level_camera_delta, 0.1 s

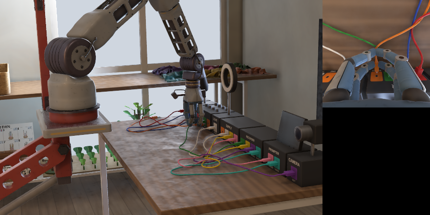R 117 488 2058, 1 100 0, -28 0 96, 0, tips 18 -5 144, 18 4 143, -18 11 146, -18 -10 146. Base. Camera 527, -1 20 98, 100 3 0

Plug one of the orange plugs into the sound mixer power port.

R502500500t500529477i500459464m500452458r500549458 B500500500
